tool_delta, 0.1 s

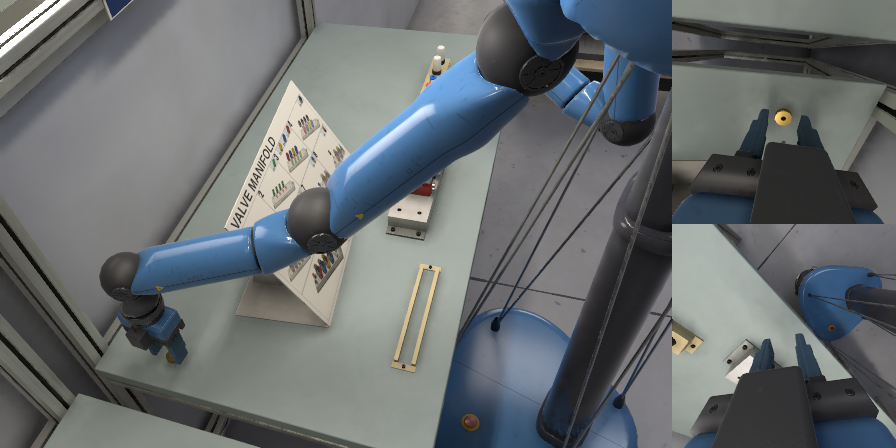R 288 872 1134, 0 100 0, 64 0 -77, 33. L -390 917 558, 0 100 0, -92 0 40, 43. Base. Camera 953, -6 73 68, 100 9 0

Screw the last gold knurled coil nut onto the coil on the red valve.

R500500501 L500499500 B500500500
